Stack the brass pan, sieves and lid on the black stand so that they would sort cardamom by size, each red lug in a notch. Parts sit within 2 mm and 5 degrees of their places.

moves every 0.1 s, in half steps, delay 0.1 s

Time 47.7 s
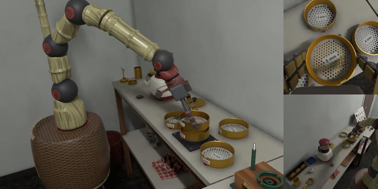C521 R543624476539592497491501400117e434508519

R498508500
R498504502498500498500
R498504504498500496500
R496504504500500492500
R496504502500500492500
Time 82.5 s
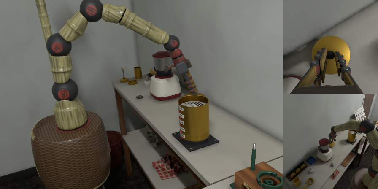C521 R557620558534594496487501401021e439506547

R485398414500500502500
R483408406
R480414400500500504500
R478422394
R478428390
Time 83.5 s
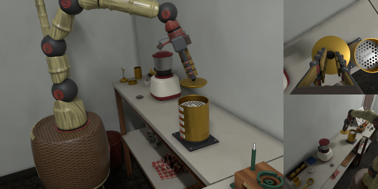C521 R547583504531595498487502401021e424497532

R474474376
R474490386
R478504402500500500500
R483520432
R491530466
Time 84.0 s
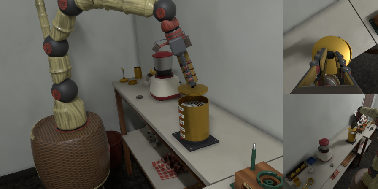C521 R542583476530595499487503401021e427498524

R496530492
hold
R496500504
hold
hold
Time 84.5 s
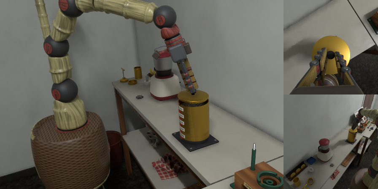C521 R541587475530595498487502401021e427499524

hold
hold
R496494504
R496494506
hold
hold
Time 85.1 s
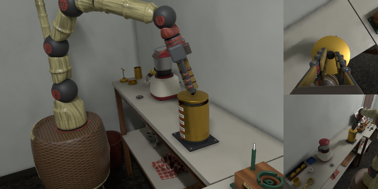C521 R541587476530595498487502401021e427499524

hold
R498506500498500500500
R498514498
R498516500
R498508500
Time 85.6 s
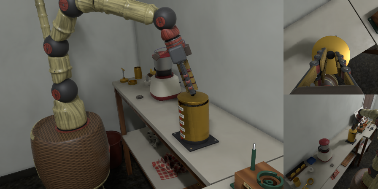C521 R541589475529596497487501401021e428499523

R498504502498500498500
R498502502498500496500
R496504502498500494500
R496504502500500492500
R496502502
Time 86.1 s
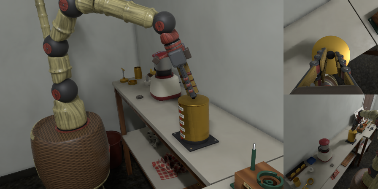C521 R542592475532594496487500401021e426499524

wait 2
R498500500500500500540
R498500500500500500540
R498500502500500500540
R498500502500500500540
R498500502500500500540
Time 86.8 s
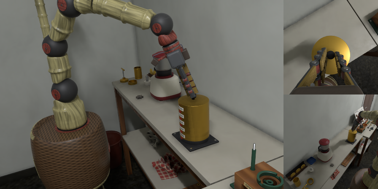C521 R541592475534594496487501401025e426499524

R498496500500500498540
R496494502500500498534
R496494502
hold
hold
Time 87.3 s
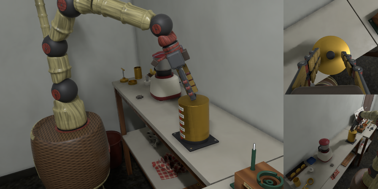C521 R541592475534594496487501401067e426499524

hold
hold
R492478502
R480448504
R460422507
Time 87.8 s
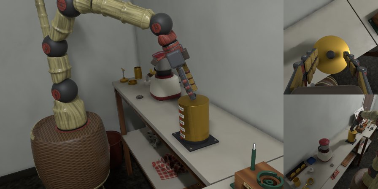C521 R540588475534594496487501401070e424498525

R438414509
R428426511
R430448513
R448474511500500502500
R474490506
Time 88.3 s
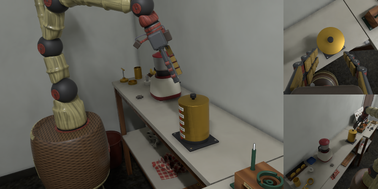C521 R525573477535594496487501401070e411493531

R494498502
hold
hold
hold
hold
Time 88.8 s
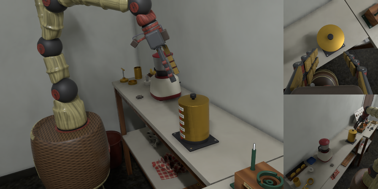C521 R524572478534594496487501401070e409493532

hold
hold
hold
hold
hold
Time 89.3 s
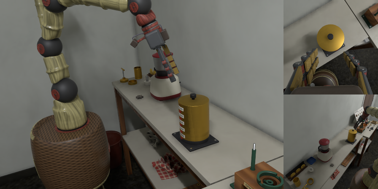C521 R524572478534594496487501401070e409493532

hold
hold
hold
hold
hold
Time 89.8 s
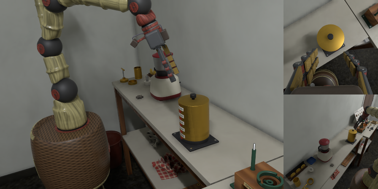C521 R524572478534594496487501401070e409493532

done
